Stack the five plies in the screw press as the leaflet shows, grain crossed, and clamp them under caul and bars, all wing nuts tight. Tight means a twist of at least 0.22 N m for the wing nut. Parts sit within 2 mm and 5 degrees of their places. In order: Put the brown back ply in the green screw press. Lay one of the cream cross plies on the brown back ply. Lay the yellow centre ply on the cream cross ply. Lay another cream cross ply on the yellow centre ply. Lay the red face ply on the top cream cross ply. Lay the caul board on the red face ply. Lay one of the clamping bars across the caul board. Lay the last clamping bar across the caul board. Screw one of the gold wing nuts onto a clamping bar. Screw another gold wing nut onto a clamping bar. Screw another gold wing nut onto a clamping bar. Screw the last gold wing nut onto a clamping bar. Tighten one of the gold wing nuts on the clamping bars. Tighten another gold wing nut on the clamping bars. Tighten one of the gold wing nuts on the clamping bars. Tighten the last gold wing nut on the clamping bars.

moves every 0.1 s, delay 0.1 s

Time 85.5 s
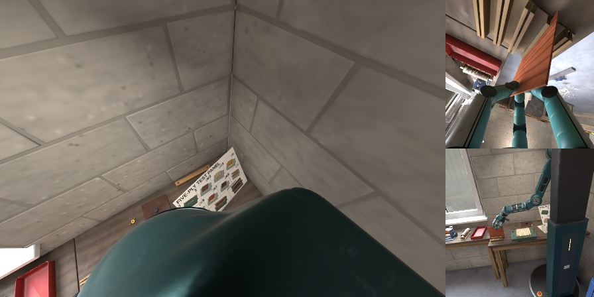C557 R363704195448577462555496417000t500491653i506503650m494503651e461642228

R503466504499501498500i476485480m526484477
R510465508497503494500i476485480m526483477
R522472515495505487500i474485478m528484476
R535483523491507479500
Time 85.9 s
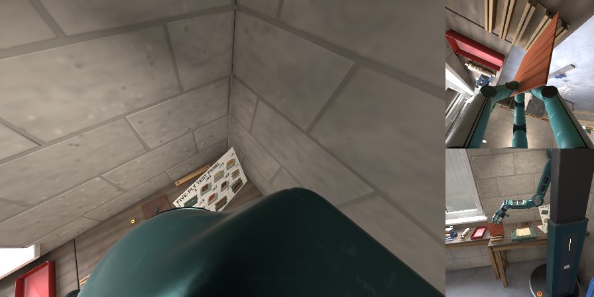C557 R366689198451578461552490415000t500490653i506503650m494503651e464644231

R543493531487507474500
R547501537484506473500
R547507541482505476500
R545512544481504481500
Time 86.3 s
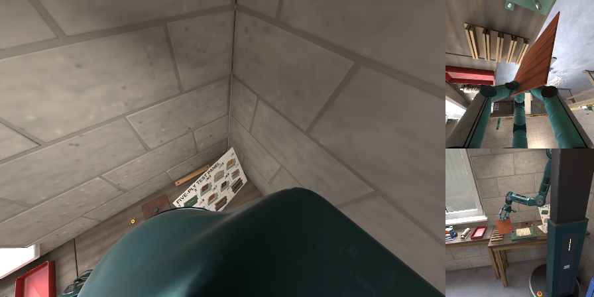C557 R388688214479581446531453418000t500490653i506503650m495503651e469646239

R543516546480502488500
R539519548481501495500
R535522548482500502500
R530523547484499508500
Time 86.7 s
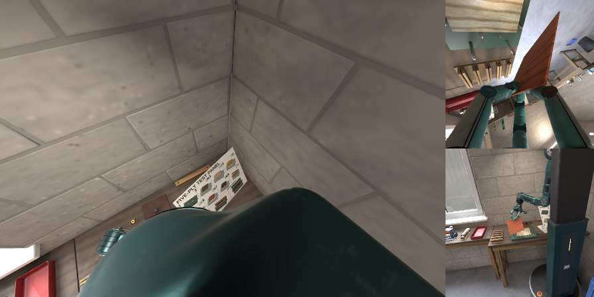C557 R403694231486566427524430432000t500490653i506503650m495503651e481648245

R523521540487499510500
R514515529492500509500
R507509516496500506500
R502504506
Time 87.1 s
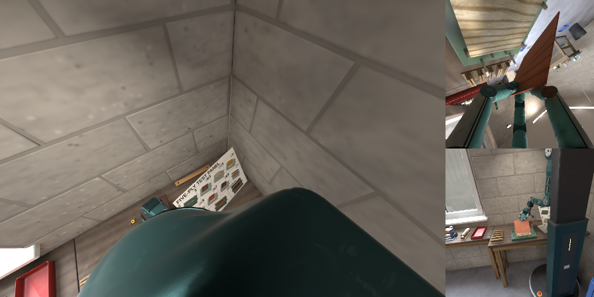C557 R412701246478550416535424446000t500490653i506503650m495503651e483648247

R500501501
hold
hold
hold
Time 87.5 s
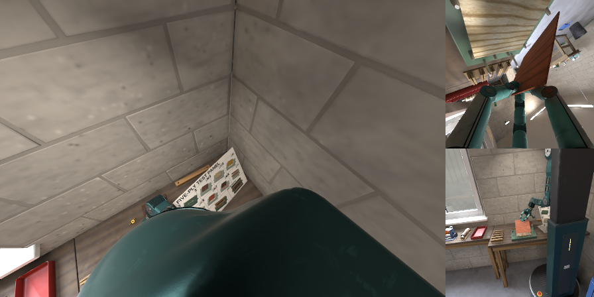C557 R412702247478550416536424446000t500490653i506503650m495503651e483648247

R500502500
R500504500
R500507500501500500500
R501510500
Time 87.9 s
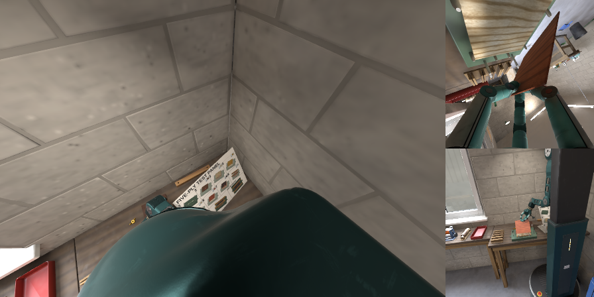C557 R412704247478550416536424445000t500490653i506503650m495503651e483648247

R501511500501500500500
R500510500501500500500
R500508500
R500506500501500500500
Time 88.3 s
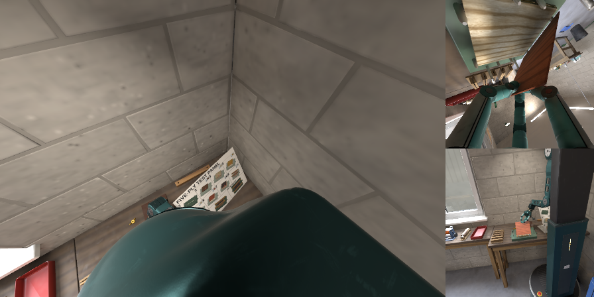C557 R412708247478551417536425445000t500490653i506503650m495503651e482648247

hold
hold
hold
R500501500501500499500t500514492i486492490m515491489
R499502501502501497500t500501500i499500500m501500500
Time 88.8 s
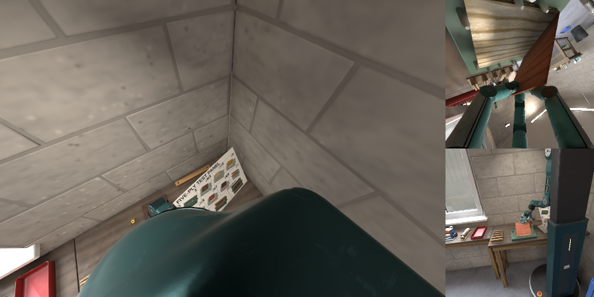C557 R412709247478552417535425444000t500490653i506503650m495503651e482648247

R497504501505502495500t500499500i501500500m499500500
R496506501507503494500t500499500i501501500m499501500
R496508502508504493500t500499499i501501499m499501499
R496509502509505492500t500499499i502501499m498501499
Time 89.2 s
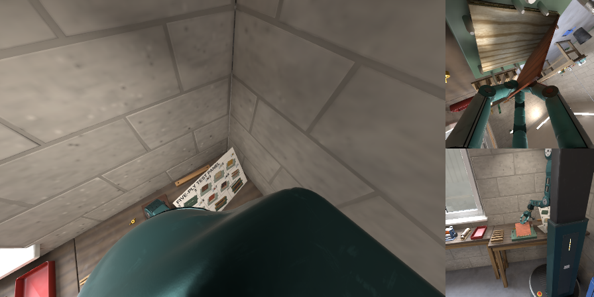C557 R411711247480560422528427437003t500487654i508504651m493504652e481648247

R495511501510505490500t500493499i508504501m491505500
R494513501511506489500t500486498i513508501m484509500
R494515502513506488500t500484499i515509502m483510501
R494515501513506488500t500491500i510506501m489506501
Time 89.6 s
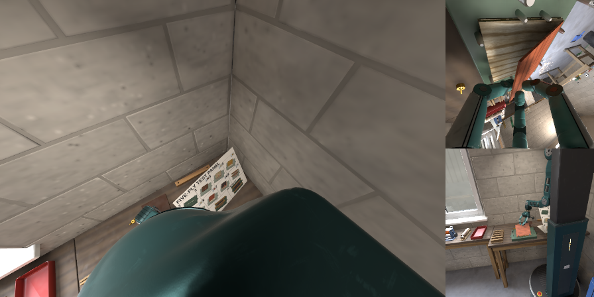C557 R409717248484574434511435425024t500477652i516509651m483510651e478647247

R495515500512506489500m496503501
R495515501512506489500i502501500
R495512502510504491500t500501500
R496508503506503494500
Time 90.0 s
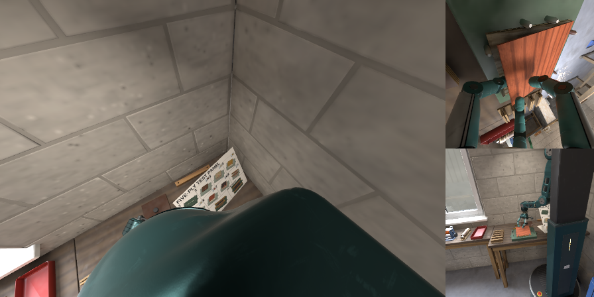C557 R407724249493586450494450414040t500471653i524514652m475514652e470646247

R497504504503502497500
R497501505
R496498506499500500500
R496494507497500501500
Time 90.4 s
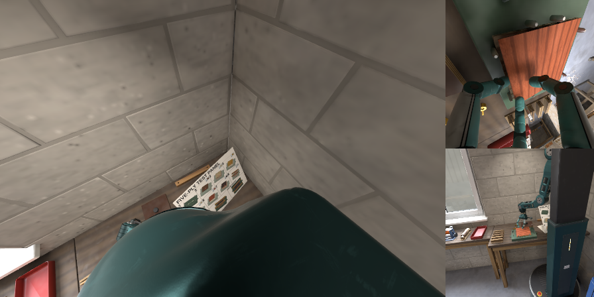C557 R405726251495589454490453412040t500472653i524514652m475514653e467645248

R496486509492500501500
R496480510488500501500
R497481508488499501500
R498485506491499501500
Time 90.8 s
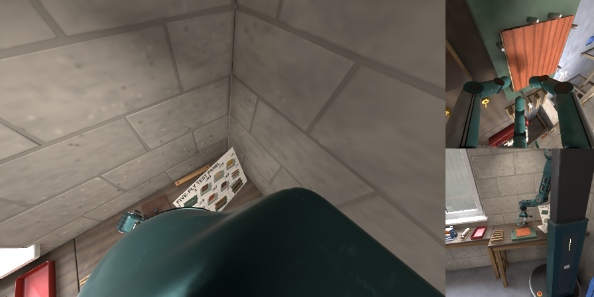C557 R403719255494582443491442419040t500472653i524514652m475514653e465644252

R499492503495500500500
hold
R500500500500500500500
R500500500
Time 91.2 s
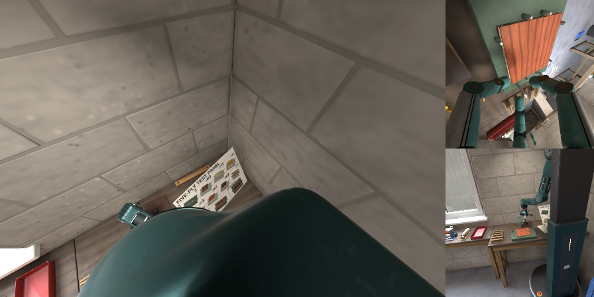C557 R403716256494578437492437423040t500472653i524514652m475514653e464643253

hold
hold
R499501507504498501500t500494500i505503500m495503500
R498502516508494501500t500493500i506504500m494503500
R497504528514489502500
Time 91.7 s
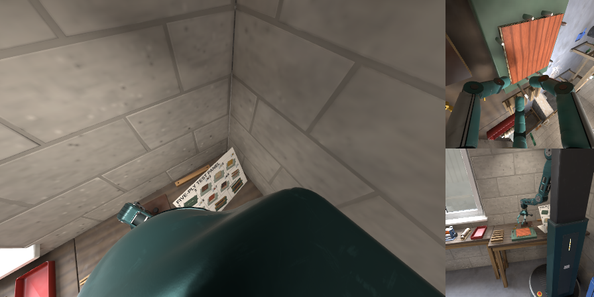C557 R403716258494580441494440420045t500469653i526515652m473515653e463643253

R496506539520485503500
R496507547524483504500
R495507551526482505500
R495507549526482504500
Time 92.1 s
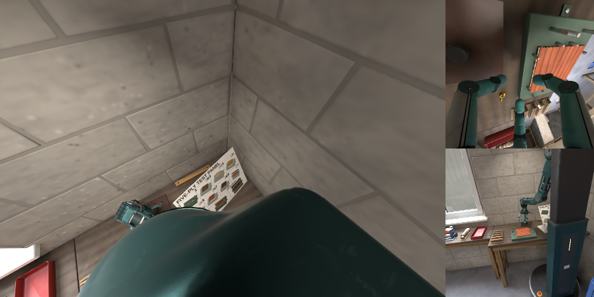C557 R401719277501594467516467407053t500465653i530517652m470517653e462643254

R496507544524483504500
R497505533518487503500
R499503521512492502500
R499501510
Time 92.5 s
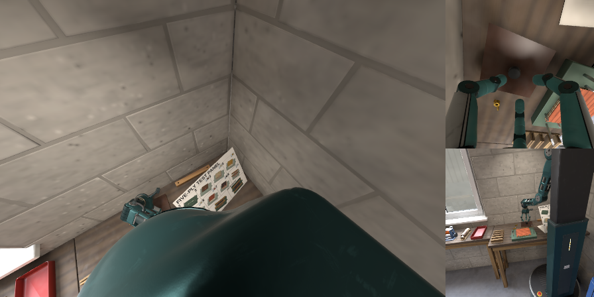C557 R400722294501600496538496408053t500465653i530517652m470518653e463643254

R500501503502499501500
hold
hold
hold
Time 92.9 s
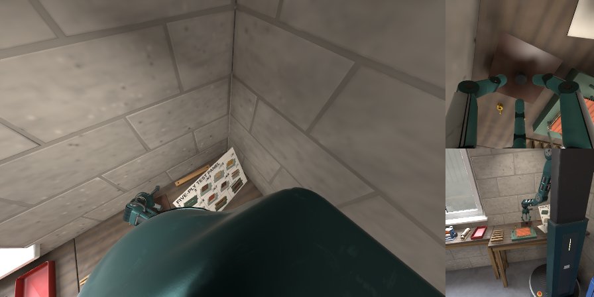C557 R399722296500600500540500408053t500465653i530517652m470518653e464643254

R500503500
R500506500
R500511499
R500515499501501500500
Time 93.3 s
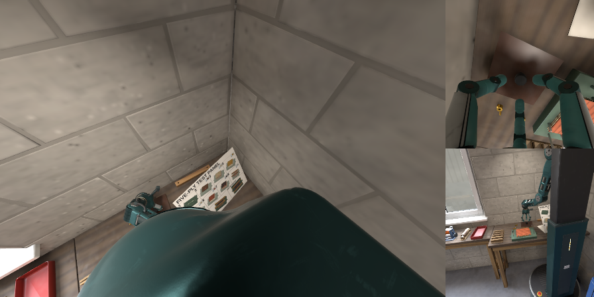C557 R400724296500600500540500408053t500465653i530517652m470518653e462643254

R500516500
R500515500500500500500
R500512499
R500508500
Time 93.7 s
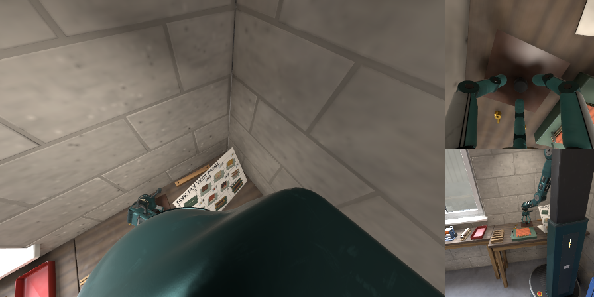C557 R400731296500600500539500408053t500465653i530517652m470518653e459641256

hold
hold
hold
hold
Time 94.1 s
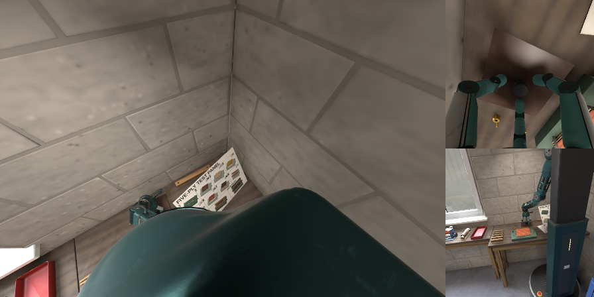C557 R400732296500600500539500408053t500465653i530517652m470518653e458641256

Rt500505500i496498500m505497500
hold
Rt500505500i496498500
Rt500505500i496498500m505497500
Rt500505500i496498500m505497500
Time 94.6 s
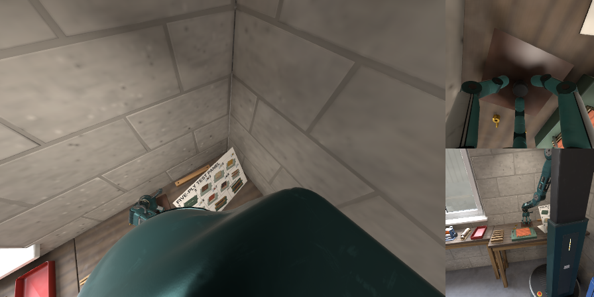C557 R400732296500600500539500408043t500470652i527515652m474515653e458641256

Rt500505500i496498500
Rt500505500i496498500m505497500
Rt500505500i496498500m505497500
Rt500505500i496498500m505497500
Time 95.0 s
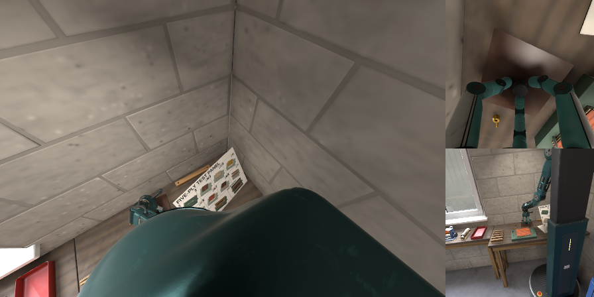C557 R400732296500600500539500408032t500476652i522513652m480512653e458641256

Rt500505500i496498500m505497500
Rt500505500i496498500m501500500
Rt500505500i496498500
Rt500505498i494496497m509495496
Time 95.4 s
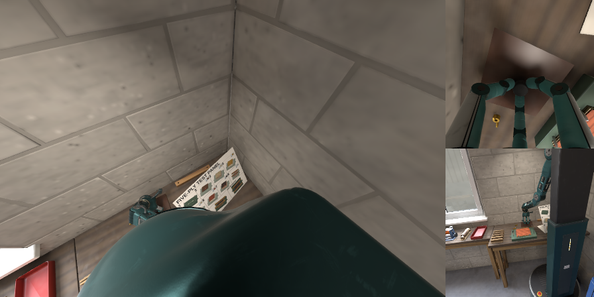C557 R400732296500600500539500408024t500482653i519511653m482511653e458641256

Rt500513492i483490490m521488488
Rt500518490i478487486m526485484
hold
R500499500m524486485
R500497500
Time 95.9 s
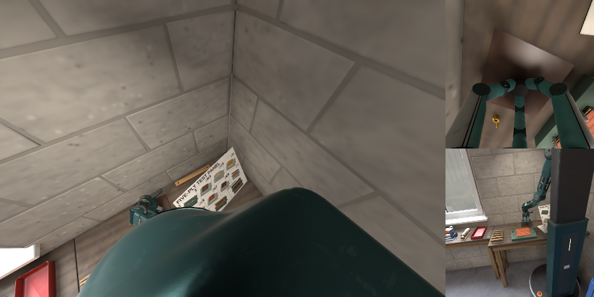C557 R400732296500600500539500408020t500483652i517510652m484509652e459641256

R500491499
R499483498
R498477491499500500500
R497473480497500499500t500517491i477488486m525486484
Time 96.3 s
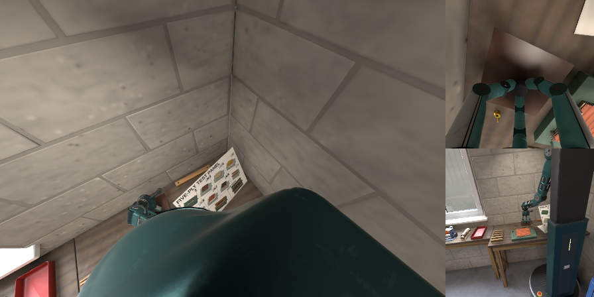C557 R399725293500600499539499408020t500483652i517510652m484509652e462643253

R498475467496499499500t500520489i474486483m528484481
R499478454495499499500t500522487i472484480m531483478
R502482446495499499500t500523487i471484480m532482477
R507485443496498499500i471484480
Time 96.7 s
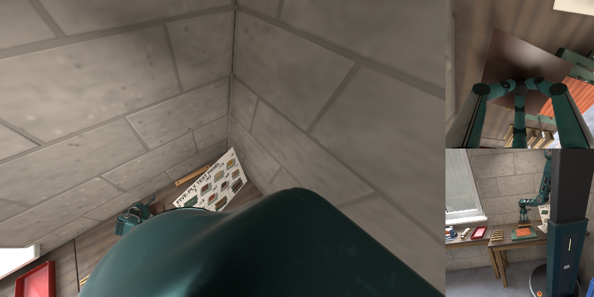C557 R399716275501600494540494409020t500483651i517510652m484509652e469645247

R514490443i471484480
R521494445500499500500
R526499448502498500500
R529503453504498501500
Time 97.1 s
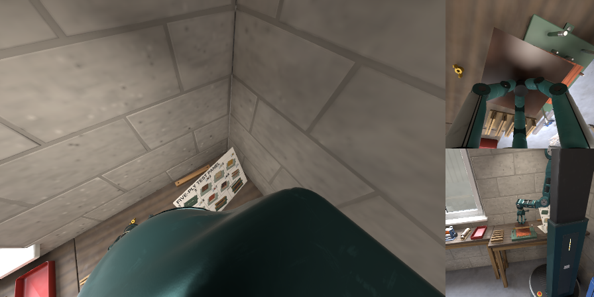C557 R408714251501600494543494410020t500483651i517510652m484509652e480648241

R526505463505499501500
R520505475504500501500
R511503487502500500500
R504501495i470484480
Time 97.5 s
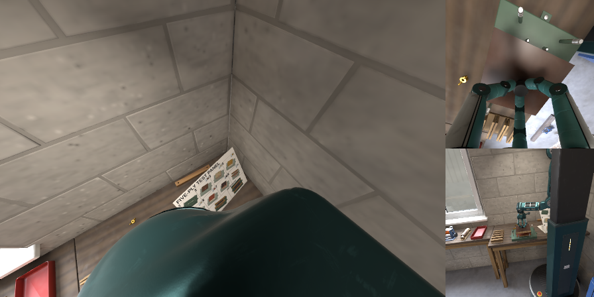C557 R416715240500600501544501410020t500483651i517510652m484509652e487648241

Ri470484480
R500500500i470484480
Ri470484480
Ri470485480
Ri470485480
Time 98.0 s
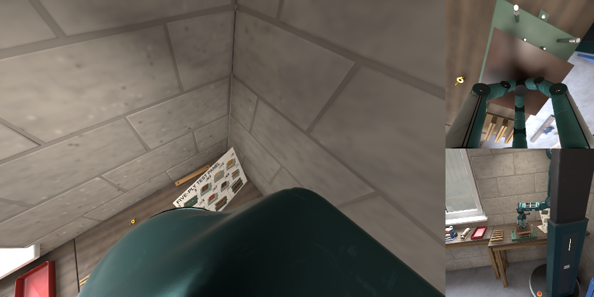C557 R416716240500600500544500410020t500483651i517510652m484509652e487648240

Ri470485479
Ri470485479
R500500500i470485480m532482477
R500502500499499501500i470485480m532482477
R500503501498499501500i470485479m532482477
R500505501498499500500i470485479m532482477
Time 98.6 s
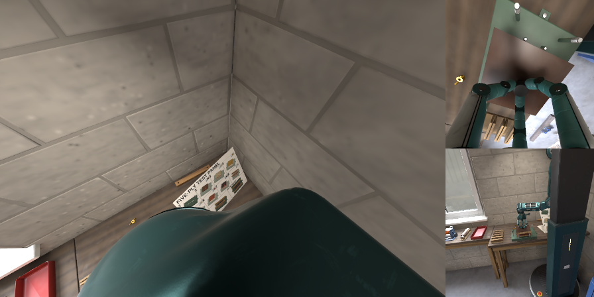C557 R416717240500600499545499411020t500483651i517510652m484509652e488648241

R500506501i470485479m532482477
R500506500i470485479m532482477
R500506500500500501500i470485479m532482477
R499507500i470485479m532482477
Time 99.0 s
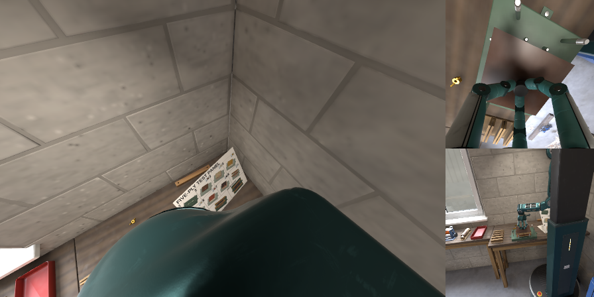C557 R416720240499600498545498411020t500483651i517510652m484509652e487648241

R500506500i470485479m532482477
R500503500i470485479m532482477
R500502500i470485479m532482477
Ri470485479m532482477
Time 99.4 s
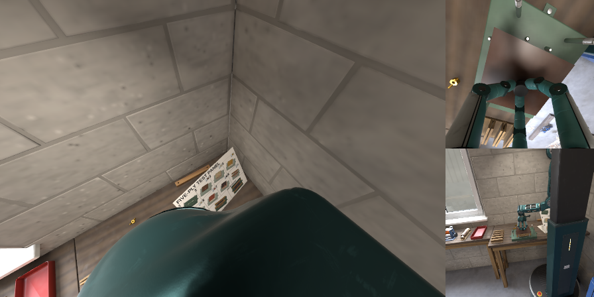C557 R416722240499600498545499411020t500483651i517510651m484509652e487648240

Ri470485480m532482477
Ri470485480m532482477
Ri470485480m532482477
R500501500t500512494i483492491m518490490
Rt500499500i499500500m501500500
Ri501500500m499500500
Rt500499500i501501500m499501500
Rt500499500i501501500m499501500
Rt500498500i502501500m498501500
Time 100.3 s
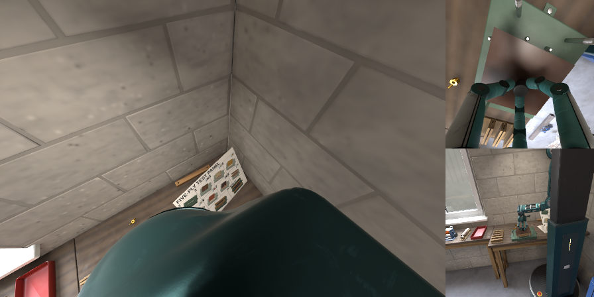C557 R416722240499600498545499411025t500481652i519511652m482511653e487648240

Rt500490500i508504500m492505499
Rt500484500i513507500m488507499
Rt500483500i514508500m486508499
Ri509505500m490506500
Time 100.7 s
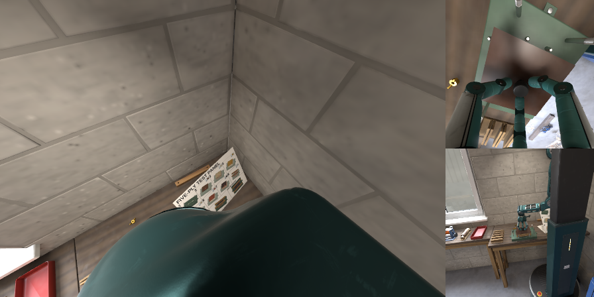C557 R416722240499600498545499411046t500469652i528516652m473515652e487648241

Rm495503500
hold
R500498500
R501496500
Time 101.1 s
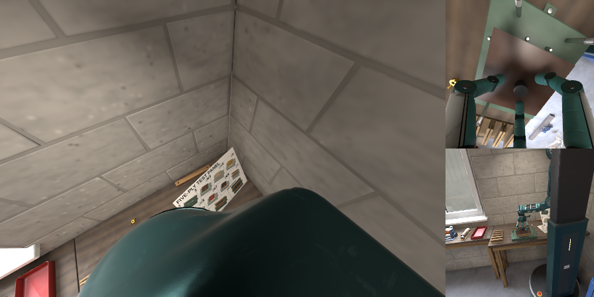C557 R416722240499600498545499411061t500461652i534520652m466519652e487648240

R501490500
R501481500
R500471502500501500500
R501462506500502500500
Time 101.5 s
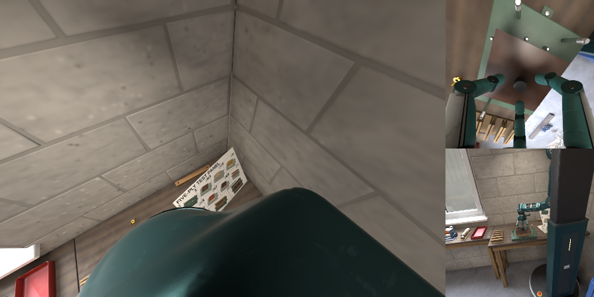C557 R416716240499600498545499411061t500461652i534520652m466519652e489648241

R503455512501503501500
R505451519502506502500
R508451527502509503500
R511453534502512503500
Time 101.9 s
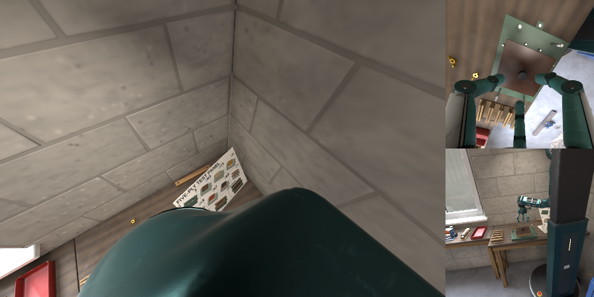C557 R418696246496600500539501408061t500461652i534520652m466519652e492648242

R515457539502514503500
R519462542502515503500
R524468544502517503500
R529473545501519503500
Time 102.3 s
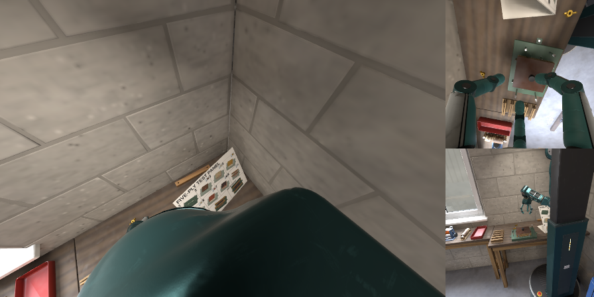C557 R425678263491600503518505402062t500461652i534520652m466519652e494648241

R534479545501520503500
R539485544501521502500
R544492540500522501500
R548498536499523501500
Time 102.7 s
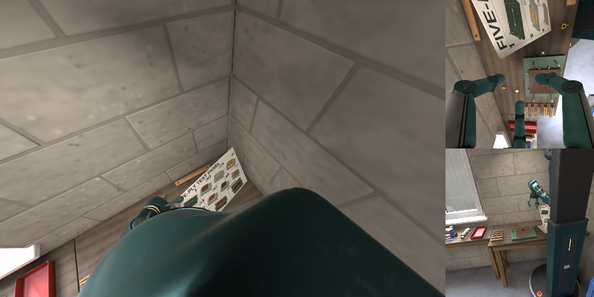C557 R440669282487599506488505401062t500461652i534520652m466519652e497648238

R551505531499524501500
R553511526498524500500
R555517521498524500500
R555522515498524499500
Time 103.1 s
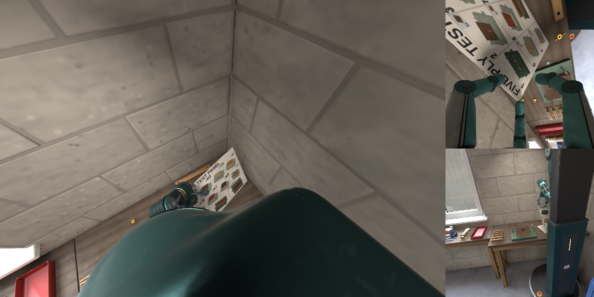C557 R462672295488599507455500411062t500461652i534520652m466519652e499647230

R554527508498524498500
R553531503497524498500
R551534498497523498500
R549536494497523497500
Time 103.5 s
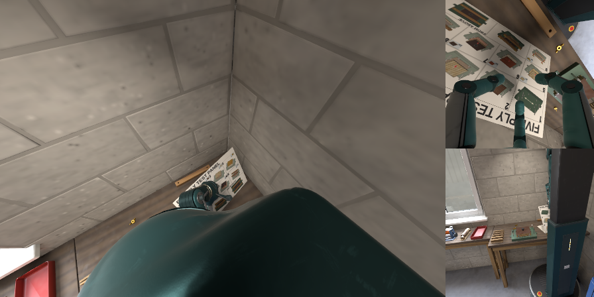C557 R488686297491599505424497435062t500461652i534520652m466519652e495646221

R546539490498522497500
R543542486498522497500
R540544482497522497500
R536546479497521497500
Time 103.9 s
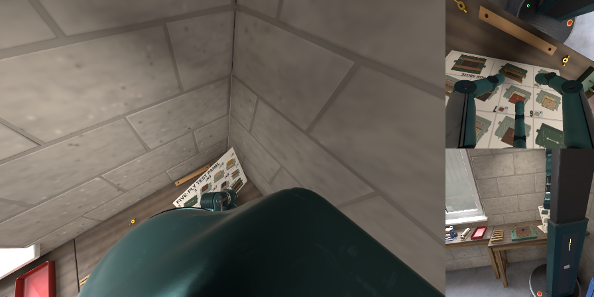C557 R507703291495600503407496463062t500461652i534520652m466519652e489645217

R532547479498519497500
R527546479498518497500
R520539482499515497500
R513528487499510497500
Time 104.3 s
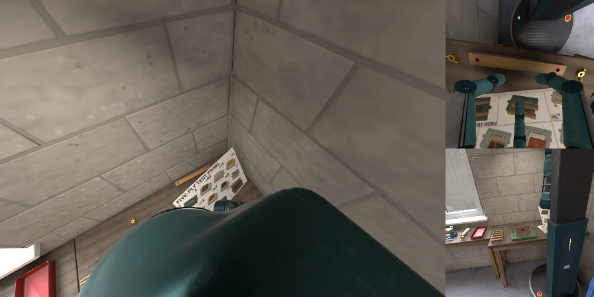C557 R518720284498600501401498487062t500461652i534520652m466519652e484645220

R507517493499505498500
hold
hold
hold
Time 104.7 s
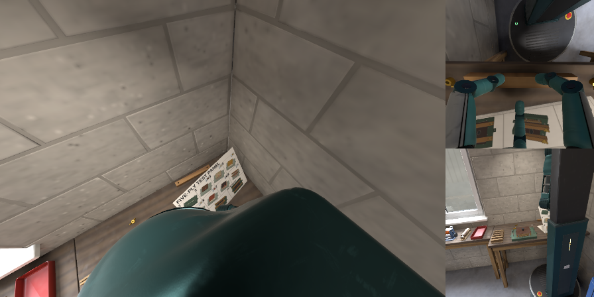C557 R520726281500600500400500493062t500461652i534520652m466519652e484646221

hold
hold
R500503499
R500507499
R500512500
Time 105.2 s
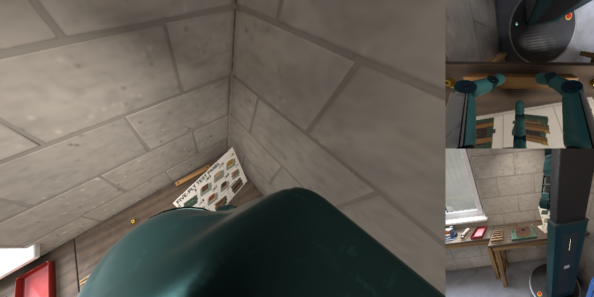C557 R520729281500600500400500493062t500461652i534520652m466519652e484646221

R500517499
R499519499
R499518499500501500500
R499513499
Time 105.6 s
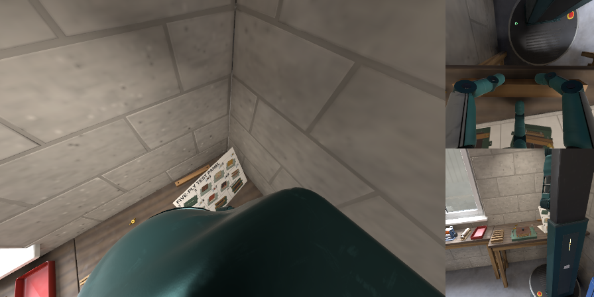C557 R520736280500600500400500494062t500461652i534520652m466519652e485646224

R500509499
hold
R500501500
hold
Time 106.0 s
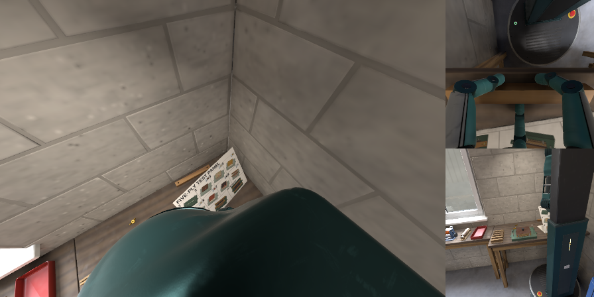C557 R520738280500600500400500494062t500461652i534520652m466519652e485647225

hold
Rt500502500i498499500m502499500
Rt500507500i493496500m507496500
Rt500511500i490494500m510494500
Rt500511500i490494500m510494500
Rt500501500i499500500m501500500
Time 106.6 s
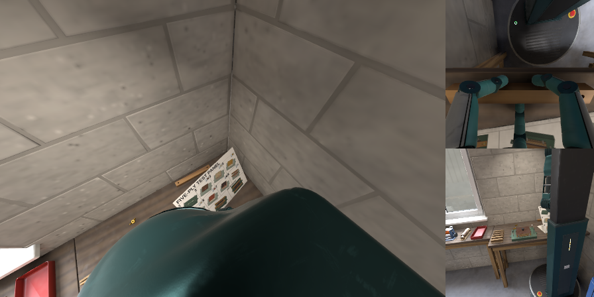C557 R520738280500600500400500494043t500471652i526515652m474515652e485647225

Rt500502498i495497497m506497497
Rt500511495i484491492m518490491
Rt500521490i473484484m529484483
Rt500520491
